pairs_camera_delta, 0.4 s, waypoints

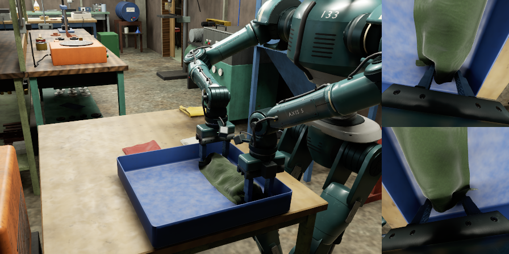R 73 105 1090, -2 93 38, -92 13 -38, 65. L 174 181 903, -2 93 36, 93 -12 36, 47. Base. Camera 518, 2 -93 -37

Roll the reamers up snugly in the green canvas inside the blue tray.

R: position x=+0 y=+0 z=+0 grip=-6 | L: position x=+0 y=+0 z=+0 rotation rx=+0.3 ry=-0.3 rz=+0.0 grip=-6 | base forward=+0 left=-1 turn_left=+0.1
